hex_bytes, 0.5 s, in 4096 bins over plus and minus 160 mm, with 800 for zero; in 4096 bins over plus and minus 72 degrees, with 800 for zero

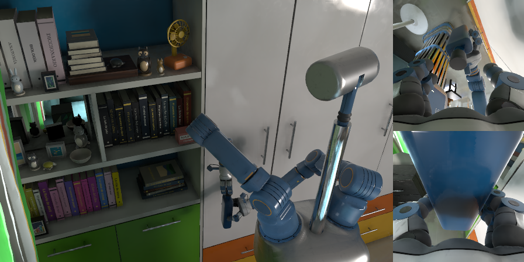R 161 1294 1312, -95 26 -18, -18 0 98, 67, tips 0 -46 116, 16 43 117, -15 43 117. L 150 1115 1309, 14 99 -5, 17 3 99, 80, tips 0 53 116, 15 -50 118, -16 -49 118. Camera 1315, 0 53 85, 100 0 0

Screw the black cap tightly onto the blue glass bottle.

8008008008008008008B88008008008008008008008008008877CC7CA78787D32E2A1800800800800800800800800800
